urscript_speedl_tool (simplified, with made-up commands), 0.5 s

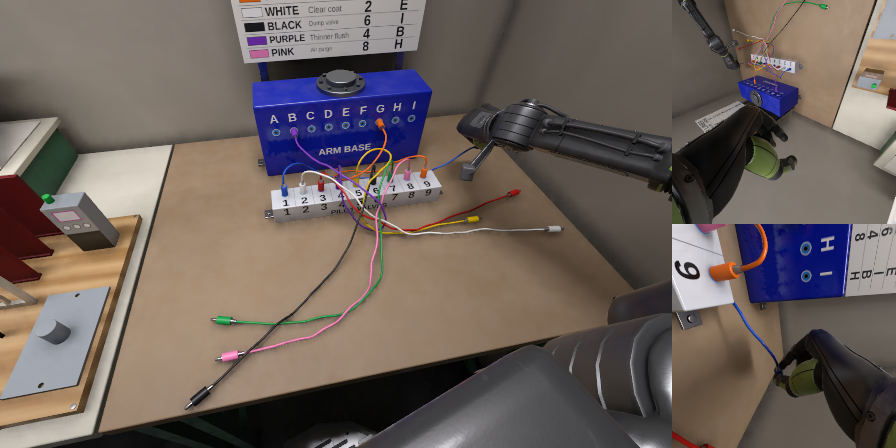R 336 414 610, 53 73 43, -55 -9 83, 1, tips 15 36 124, 16 59 126, 7 45 63, -10 43 56, -22 42 51. L -417 22 399, -37 59 72, -84 -54 2, 14, tips 15 -26 124, 15 -68 126, 6 -43 74, -10 -40 66, -21 -39 60. Base. Head -26 49. Camera 505, 0 75 66, 100 0 0

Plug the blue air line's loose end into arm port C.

right: speedl(in_tool([-0.009, 0.038, -0.096, -0.62, 0.17, -0.34]), a=5)
right: rq_move(255)
right: set_thumb([0.004, 0.023, -0.013])
right: set_index([0.005, -0.025, -0.014])
right: set_middle([0.000, 0.000, 0.000])
right: set_ring([0.000, 0.000, 0.000])
right: set_little([0.000, 0.000, 0.000])
left: speedl(in_tool([0.000, 0.000, 0.000, 0.00, 0.00, 0.00]), a=5)
left: rq_move(218)
left: set_thumb([0.000, 0.000, 0.000])
left: set_index([0.000, 0.000, 0.000])
left: set_middle([0.000, 0.000, 0.000])
left: set_ring([0.000, 0.000, 0.000])
left: set_little([0.000, 0.000, 0.000])
set_base([0.000, 0.000, 0.000])
set_head([0.00, 0.00])
